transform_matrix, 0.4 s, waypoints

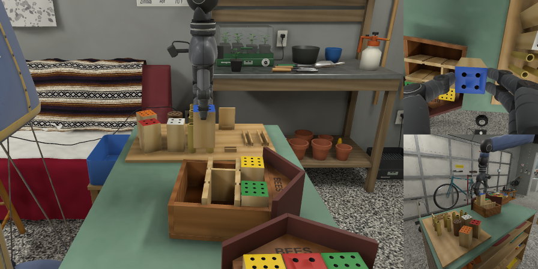R 733 -152 1063, 0 0 -100, 0 100 0, 54, tips 0 -39 176, 15 38 178, -15 38 178. Base. Camera 719 -958 1319, 1 92 -38, 100 -1 0
matrix: -1.000 0.000 0.002 0.733 0.000 1.000 0.001 -0.152 -0.002 0.001 -1.000 1.063; gripper: 0.054; thumb: 0.000 -0.039 0.176; index: 0.015 0.038 0.178; middle: -0.015 0.038 0.178
base: 0.000 0.000 0.000

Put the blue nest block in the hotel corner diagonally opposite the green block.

matrix: -0.993 0.122 0.001 0.711 0.122 0.993 0.002 -0.216 0.000 0.003 -1.000 1.052; gripper: 0.039; thumb: 0.000 -0.016 0.170; index: 0.015 0.019 0.174; middle: -0.015 0.020 0.174
